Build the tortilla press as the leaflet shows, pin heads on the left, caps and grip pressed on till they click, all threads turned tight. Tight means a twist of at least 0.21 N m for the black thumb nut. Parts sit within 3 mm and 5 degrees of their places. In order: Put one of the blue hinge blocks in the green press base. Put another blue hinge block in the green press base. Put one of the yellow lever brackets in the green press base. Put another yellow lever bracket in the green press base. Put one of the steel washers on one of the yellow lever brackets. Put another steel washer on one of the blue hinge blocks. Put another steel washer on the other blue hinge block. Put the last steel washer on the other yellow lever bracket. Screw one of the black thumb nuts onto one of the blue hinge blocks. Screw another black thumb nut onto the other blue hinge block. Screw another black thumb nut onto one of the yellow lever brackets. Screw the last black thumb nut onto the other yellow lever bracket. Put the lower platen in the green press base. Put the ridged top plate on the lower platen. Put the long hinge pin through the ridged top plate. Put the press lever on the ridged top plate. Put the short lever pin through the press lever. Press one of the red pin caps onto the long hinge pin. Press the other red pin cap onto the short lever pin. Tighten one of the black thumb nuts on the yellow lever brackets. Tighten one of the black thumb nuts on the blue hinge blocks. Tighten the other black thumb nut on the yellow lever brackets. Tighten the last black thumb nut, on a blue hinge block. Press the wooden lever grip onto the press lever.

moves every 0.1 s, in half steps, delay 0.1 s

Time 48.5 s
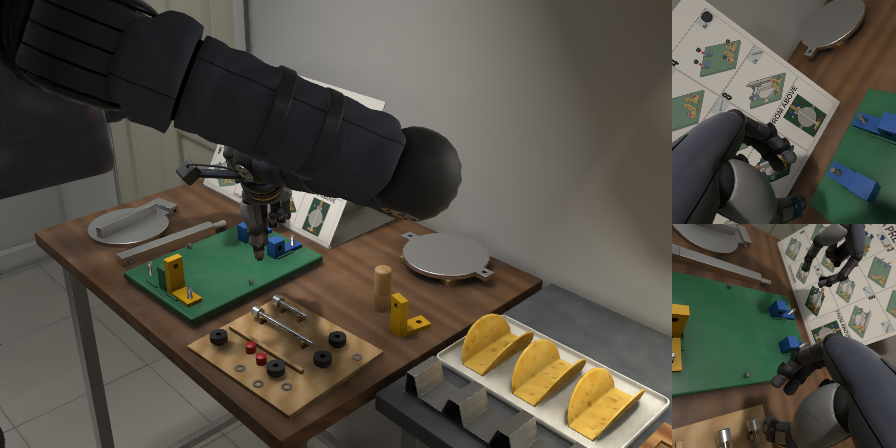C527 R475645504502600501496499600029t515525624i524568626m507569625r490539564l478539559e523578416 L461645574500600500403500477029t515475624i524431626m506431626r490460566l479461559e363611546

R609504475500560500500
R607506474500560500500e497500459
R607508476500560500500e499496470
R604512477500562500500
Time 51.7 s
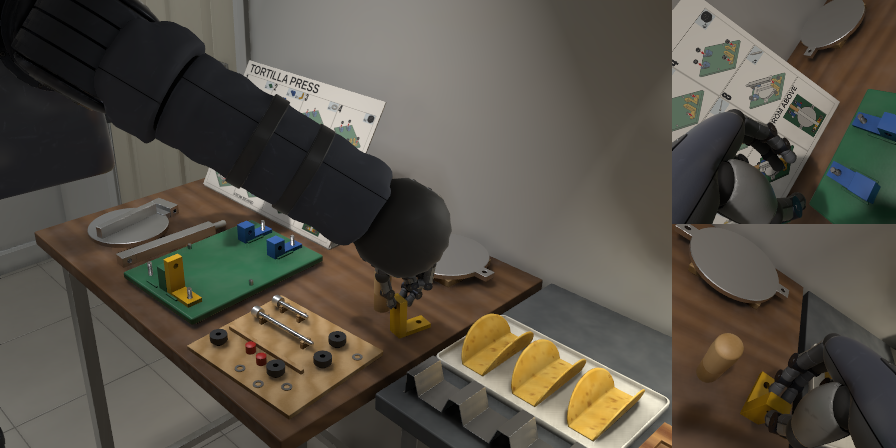C527 R528661491500600500586500551012t515532625i523558625m506558626r490540566l478539559e519585403 L461646573500600500403500477029t515475624i524431626m506431626r490460566l479461559e363611546

Rm500495498
R499494502t501511497r500500497
R497470501i499494498r500500497l500500498
R495440503500498500500l501500498
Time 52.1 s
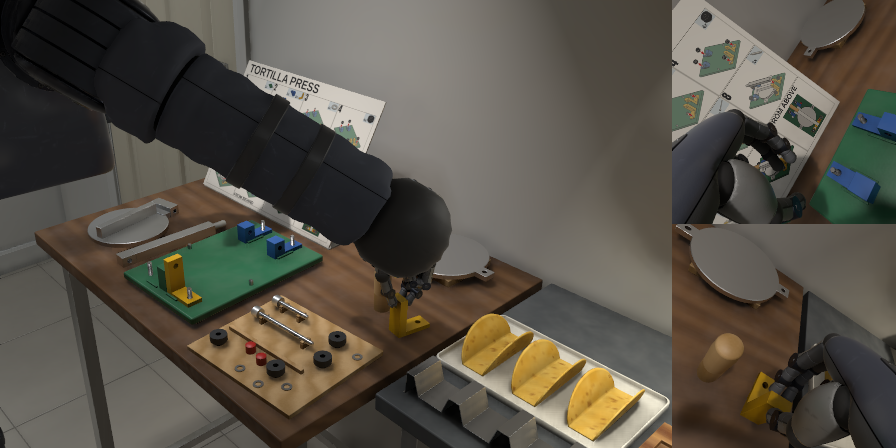C527 R528660492500600500586500551010t515534624i523558625m507559625r490540562l479539556e519585403 L461646573500600500403500477029t515475624i524431626m506431626r490460566l479461559e363611546

R479414506500492500500r500500497l501501498
R461402510500482500500l500501498e521458494
R439406518500470500500
R426416522500460500500r500501497l500500498
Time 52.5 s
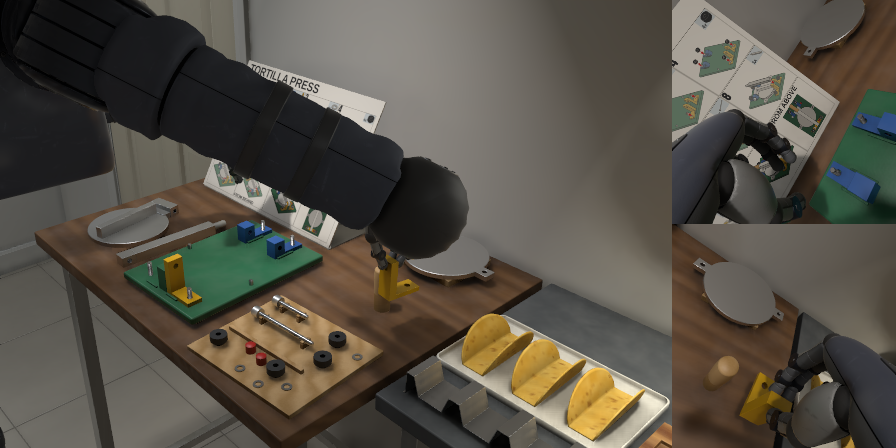C527 R522642493501600500581499559010t515534624i523558625m507559625r490540559l479540554e522579401 L461646573500600500403500477029t515475624i524431626m506431626r490460566l479461559e363611546

R412428526500452500500
R405440528499450502500
R398452530499448502500t502511497r499501499l500501499e511480537
R395460531500446500500
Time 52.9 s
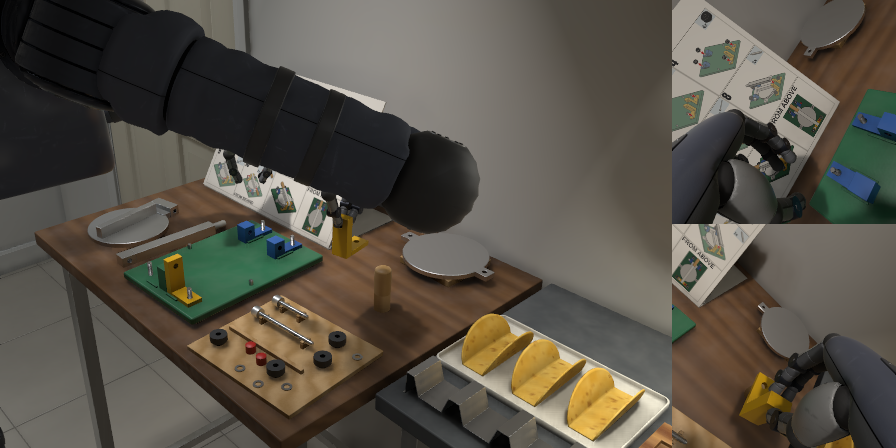C527 R503628499500600500556500583010t515534624i523558625m507559625r490541557l479540552e524574404 L461646573500600500403500477029t515475624i524431626m506431626r490460566l479461559e363611546

R393468532500444500500
R391474532499444502500m499494497r500502499l500501499
R389482531499444502500e499492569
R389490531500444500500
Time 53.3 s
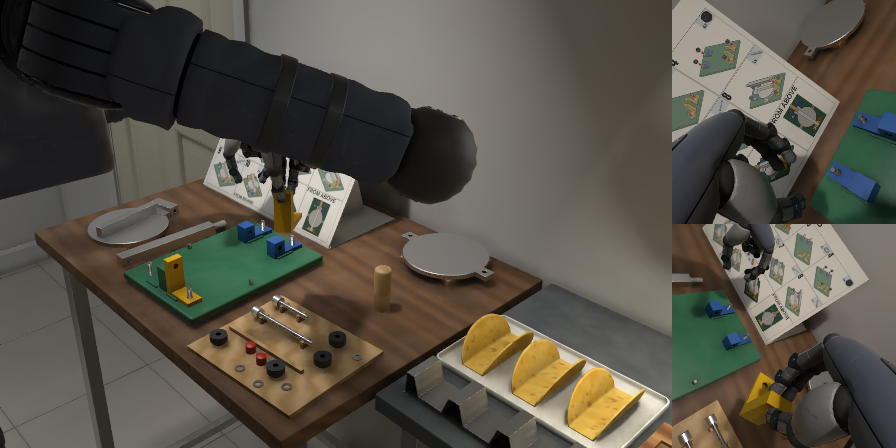C527 R480621506501600500518500598010t515534624i523558625m506558625r490542556l478542551e526571416 L461646574500600500403500477029t515475624i524431626m506431626r490460566l479461559e363611546

R388498533500444500500
R388504533499444502500
R388514533501442503500
R391524530501442503500e468500584
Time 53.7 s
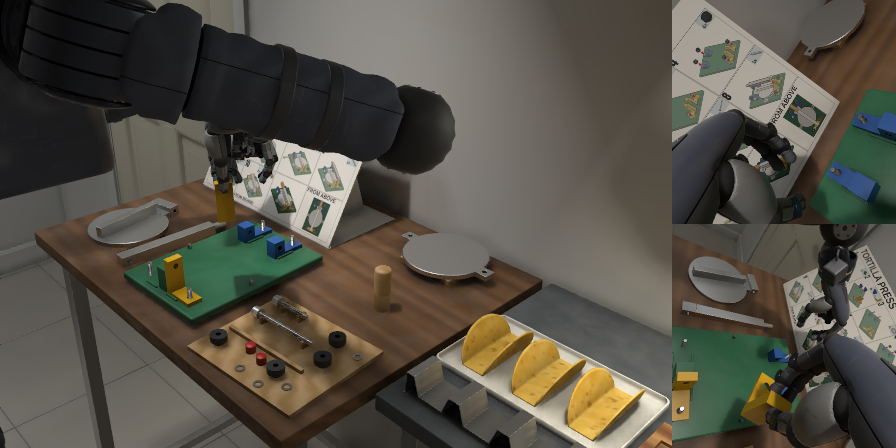C527 R455621513501600500475500597010t515534624i523558625m506558625r490543556l478542551e523571433 L461646574500600500403500477029t515475624i524431626m506431626r490460566l479461559e363611546

R396536529499444502500
R405548528500446500500
R421562523502454501500
R444568517501464503500
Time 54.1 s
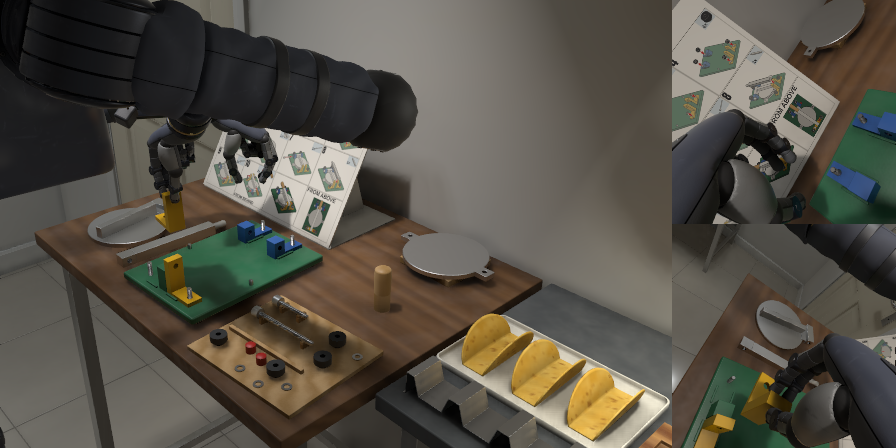C527 R434630519501600500438500579010t515534624i523558625m506558625r490543556l478542551e515572452 L461646574500600500403500477029t515475624i524431626m506431626r490460566l479461559e363611546

R470562509501480503500
R487550502
R496528499
R501508498500500500500
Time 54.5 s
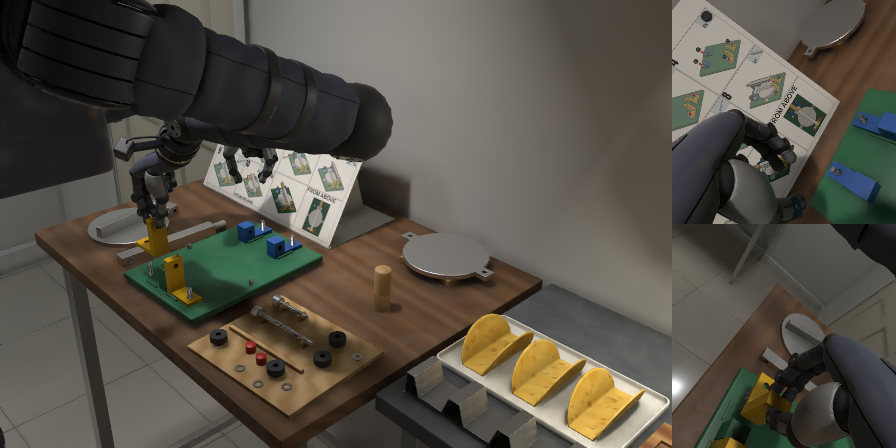C527 R427643521500600500429500570010t515534624i523558625m506558625r490543556l478542551e508578457 L461646574500600500403500477029t515475624i524431626m506431626r490460566l479461559e363611546

hold
hold
R500500500
R502504501499500502500
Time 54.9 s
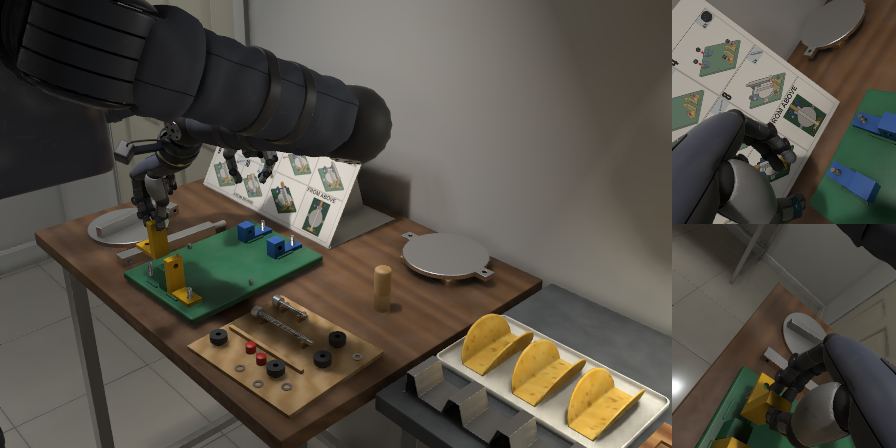C527 R427643521500600500429500570010t515534624i523558625m506558625r490543556l478542551e508578457 L461646574500600500403500477029t515475624i524431626m506431626r490460566l479461559e363611546

R502508501499498504500
R502510501499498504500t500511497m500495498
R502510501
R501512498
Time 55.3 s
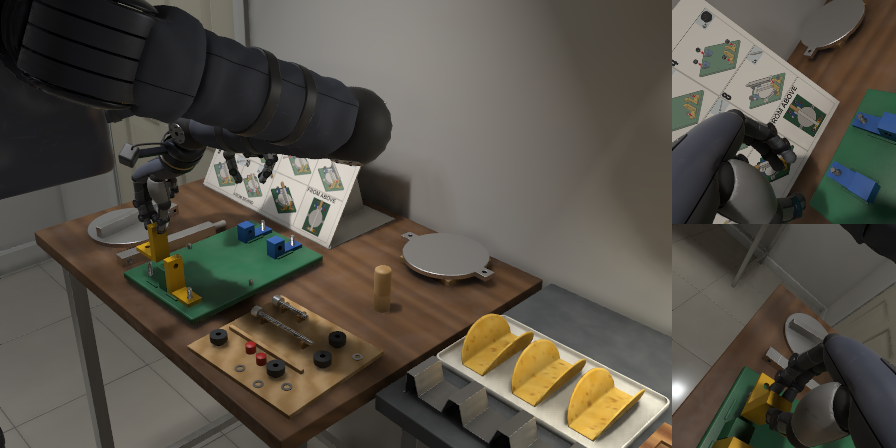C527 R428645521498600499428499569010t515534624i523558625m506558625r490543556l478542551e508579457 L461646573500600500403500477029t515475624i524431626m506431626r490460566l479461559e363611546

R501512498
R501510498
R501510498
R501510498
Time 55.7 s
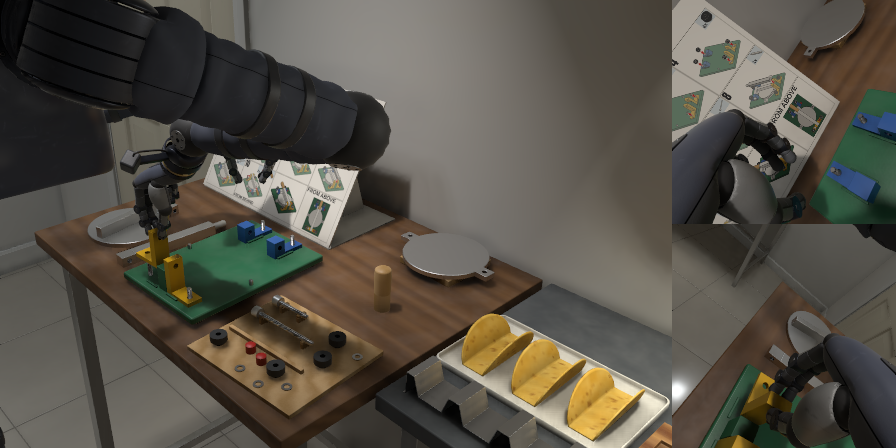C527 R428647521498600499428499569010t515534624i523558625m506558625r490543556l478542551e507580456 L461646574500600500403500477029t515475624i524431626m506431626r490460566l479461559e363611546

R503510499
R500510500
R500512500
R498510499
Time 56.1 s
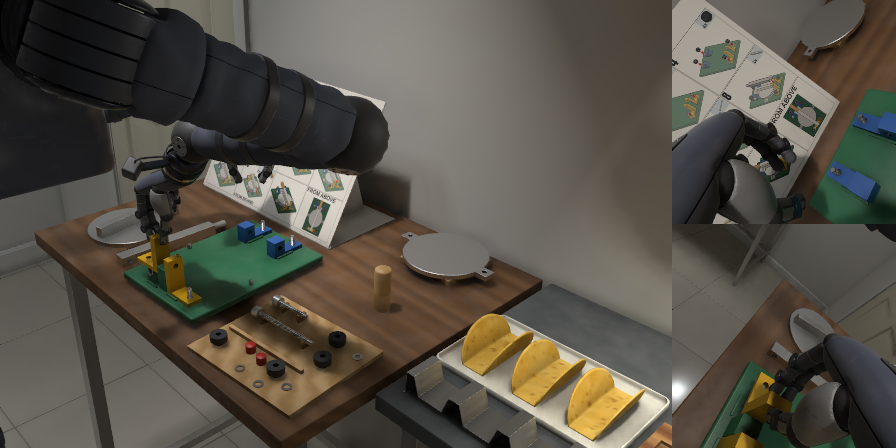C527 R428650521498600500428499569010t515534624i523558625m506558625r490543556l478542551e507581456 L461646574500600500403500477029t515475624i524431626m506431626r490460566l479461559e363611546

R501510498
hold
hold
hold
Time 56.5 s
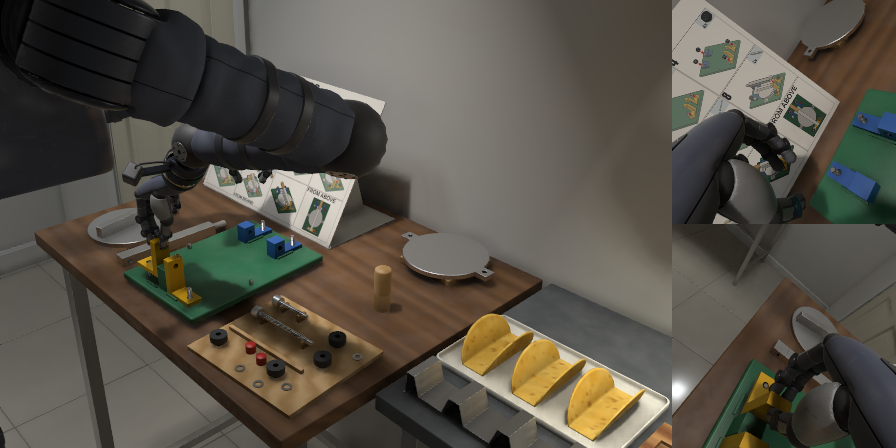C527 R428651521498600499428499569010t515534624i523558625m506558625r490543556l478542551e506582455 L461646574500600500403500477029t515475624i524431626m506431626r490460566l479461559e363611546

R500500500499500502500
R501504503496502505500
R504508506494502506500e499492508
R504510506492502506500e499492510
R504510506491504508500e498496506
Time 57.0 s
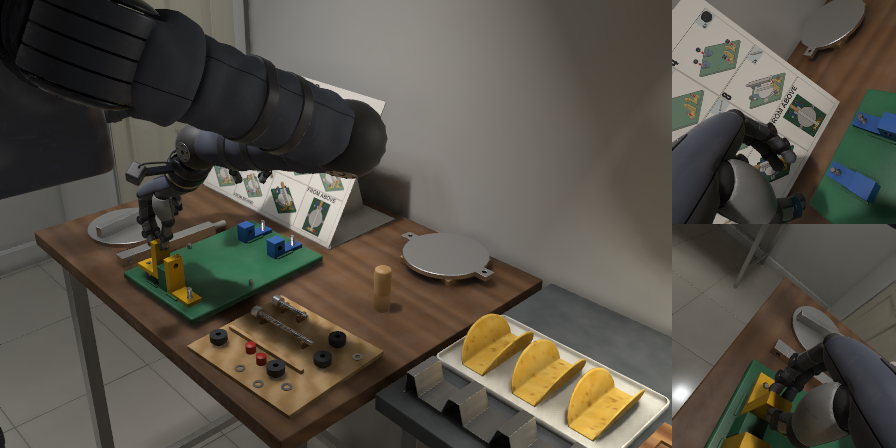C527 R428652521495600497429498570010t515534624i523558625m506558625r490543556l478542551e506582456 L461646573500600500403500477029t515475624i524431626m506431626r490460566l479461559e363611546

R503508503493504508500
R503508503496502507500
R503510503496500505500
R503508503
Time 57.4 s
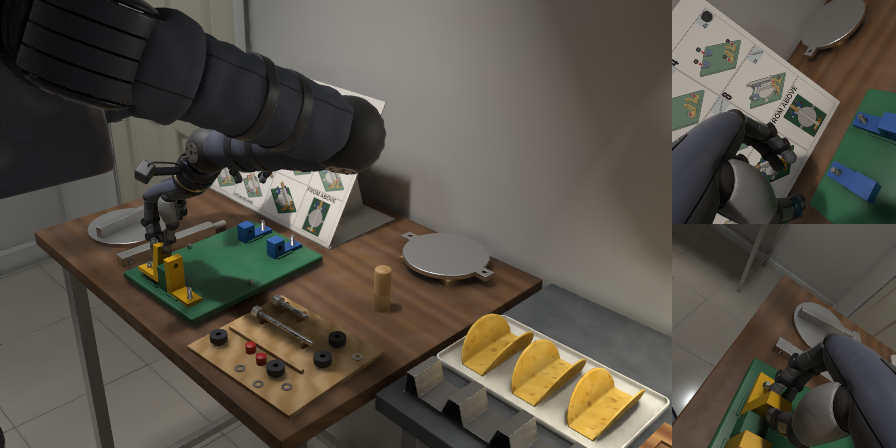C527 R429655522489599492430498572010t515534624i523558625m506558625r490543556l478542551e506582457 L461646574500600500403500477029t515475624i524431626m506431626r490460566l479461559e363611546

R502504501501500498500
R497502497504500493500t502511496
R492502491510500489500
R490502491513500487500
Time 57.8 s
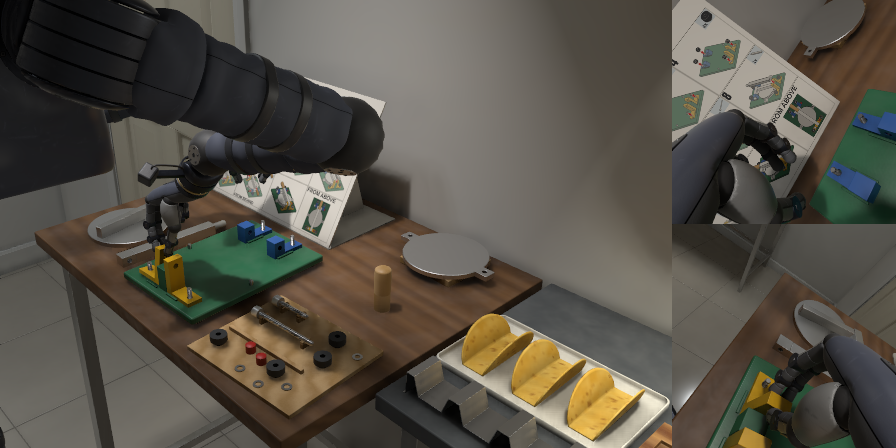C527 R429656522490599492430499571010t515534624i523558625m506559625r490543556l478542551e506582457 L461646574500600500403500477029t515475624i524431626m506431626r490460566l479461559e363611546

R492502491511500491500
R496502494508500494500
hold
R500500500
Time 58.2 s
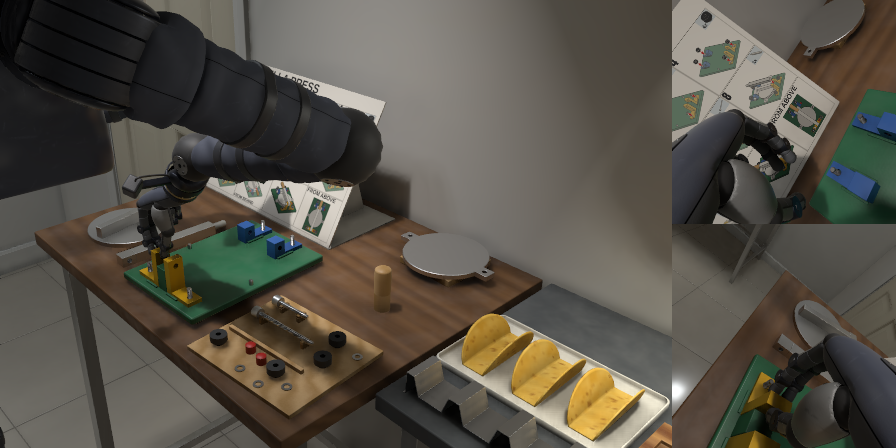C527 R428656521497600500430498571010t515534624i523558625m506558625r490543556l478542551e505585455 L461645573500600500403500477029t515475624i524431626m506431626r490460566l479461559e363611546

hold
hold
hold
Lt500504501i499493501m500505497
Lt500516502i497481502m499518484
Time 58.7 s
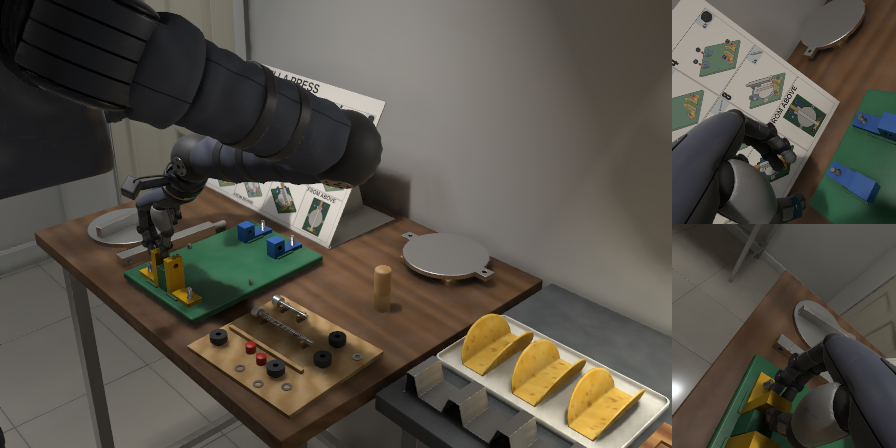C527 R428656521498600500430498571010t515534624i523558625m506558625r490543556l478542551e505585455 L461646573500600500403500477029t515476624i524431626m506431626r490460566l479461559e363611546

Lt500528500i495471500m500526465
Lt500531498i495472498m500518461
Lt500523497i494481496m501507467
Lm501501483
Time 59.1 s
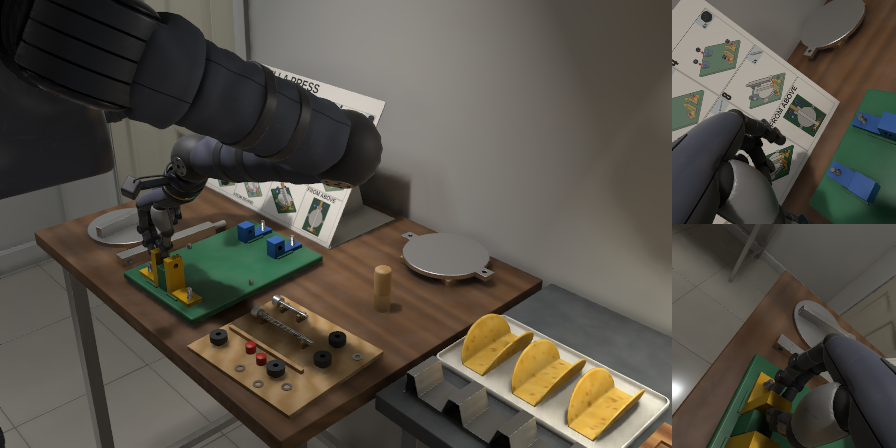C527 R428656521498600500430498571010t515534624i523558625m506558625r490543556l478542551e505585455 L461646573500600500403500477062t515505625i519400626m506456587r490460566l479461559e363611546

Lm501501492
Lm500500497
Lm500500498
hold
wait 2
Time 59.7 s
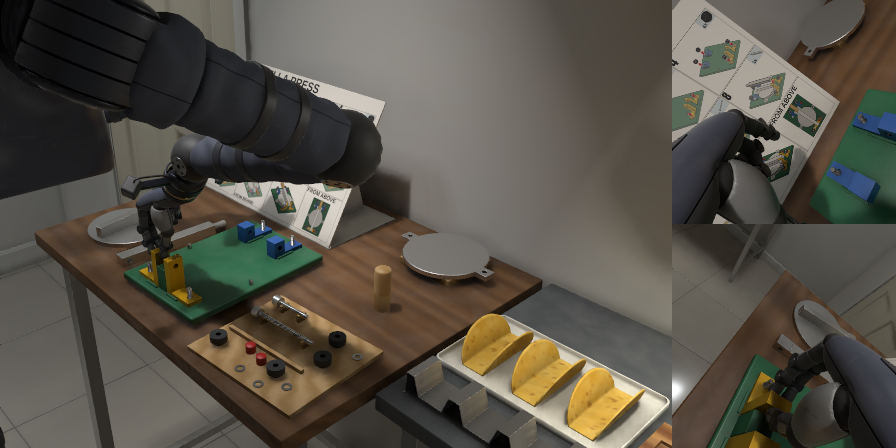C527 R428656521498600500430498571010t515534624i523558625m506558625r490543556l478542551e505585455 L461646573500600500403500477072t515512623i515394624m506457574r490460566l479461559e363611546

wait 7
Rt501508498i500496499m500496498 Lt500496501i500510502
Rt500503499i500499499m500499499 Lt500488502i500517499
Rt500499500i500501500m500501500 Lt500488501i500516497
Rt500498500i499502500m500502500 Lt500488499i500513489
Rt500497500i500503500m500503500 Lt500490494i501512484
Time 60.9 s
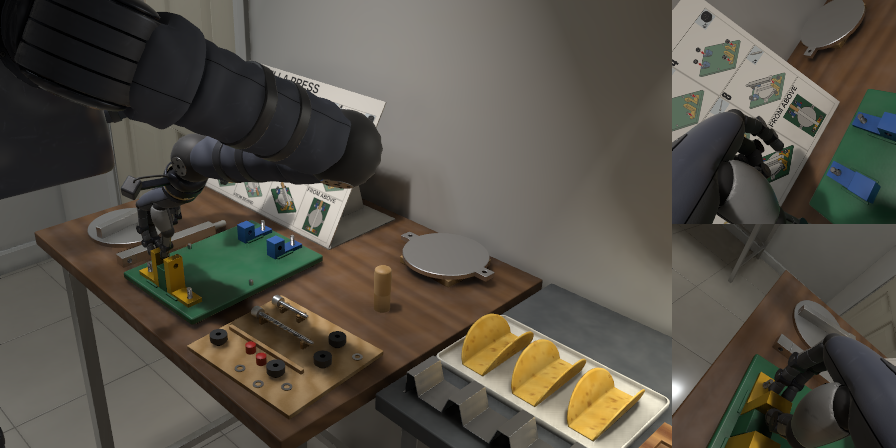C527 R428656521498600500430498571012t515532624i524559625m507560625r490543556l478542551e505585455 L461646573500600500403500477051t515501625i516412622m506457574r490460566l479461559e363611546

R501496498i500503500 Lt500489488i501511487
R501482498i500503500m500503500r500499501l500499501 Lt501488484i501510493
R505468497r500499502 Lt501489487i501510498
R523464487500506500500r500498506l501498505e525476487 Lt501488493i500505500
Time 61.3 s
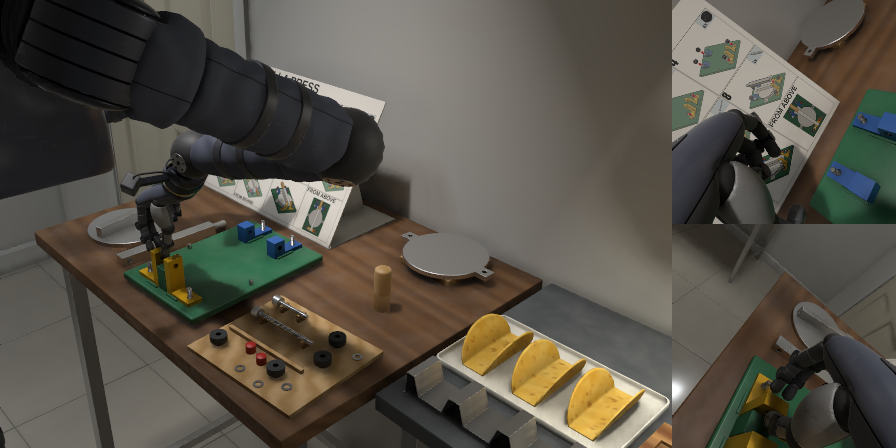C527 R428654521498600500430498571018t515530624i523563625m507563625r490542556l478542551e506585455 L461646574500600500403500477029t516486611i517426608m506457574r490460566l479461559e363611546

R542468476500512500500r500499504l501499504e535482465 Lt501490497i501505500
R555480467498516499500r500497505l501499506e538490449 Lt500496499i500502500
R558490464498518499500r500498503l500499504e534496440
R560494465501518498500r500499503l500499504e531498437 Lt500501500i500501500
